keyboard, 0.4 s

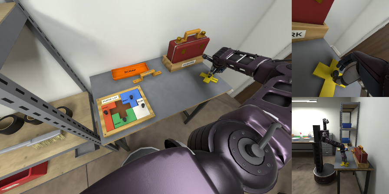R 433 474 504, 0 100 0, 79 0 62, 23, tips 13 21 105, 20 57 106, 5 57 106, -8 34 55, -18 33 50. Base. Head -27 56. Camera 516, 0 83 56, 100 0 0

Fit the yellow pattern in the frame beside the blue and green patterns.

> a1 f16 x14 thumb 0 3 0 index 0 -5 0 middle 0 -4 0
